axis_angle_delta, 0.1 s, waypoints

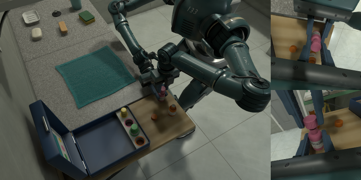R 319 233 34, -8 97 -25, 100 9 1, 30. L 319 232 85, 0 0 -100, -100 -5 0, 25. Base. Camera 632 701 837, -22 -54 -81, -93 38 0

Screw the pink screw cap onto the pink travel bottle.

right position: 0.0 0.0 0.0; rotation: -0.29 -0.91 -0.28 0.2; gripper: 0.0
left position: 0.1 0.0 -0.3; rotation: 0.79 -0.53 -0.31 0.5; gripper: 0.0
base: 0.1 0.0 0.0
